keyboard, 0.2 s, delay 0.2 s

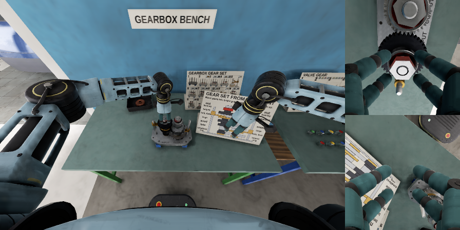R 259 417 251, 0 100 0, -83 0 -56, 26, tips 19 -21 131, 19 21 130, -19 22 131, -19 -21 131. L -41 495 373, 0 100 0, 8 0 -100, 28, tips 19 22 131, 19 -22 131, -19 -23 131, -19 23 131. Base. Head 0 52. Camera 727, 0 78 62, 100 0 0

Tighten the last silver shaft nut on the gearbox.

R> x1 L> q23 x2
